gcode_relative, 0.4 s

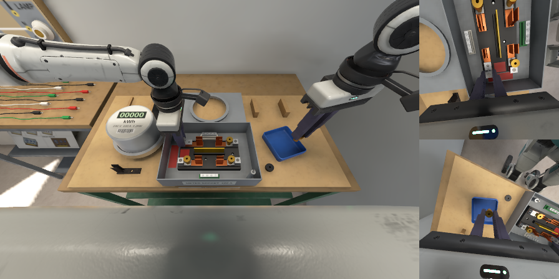R 373 -267 142, 1 0 -100, -27 96 0, 22. L 398 96 68, 0 0 -100, -100 0 0, 19. Base. Head 0 57. Camera 140 0 475, 54 0 -84, 0 -100 0

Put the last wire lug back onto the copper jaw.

T1 G91 G1 X0.0 Y0.0 Z0.0 A0.0 B0.0 C0.0 S0.0
T2 G91 G1 X-0.1 Y0.1 Z-3.7 A0.0 B0.0 C0.0 S0.0
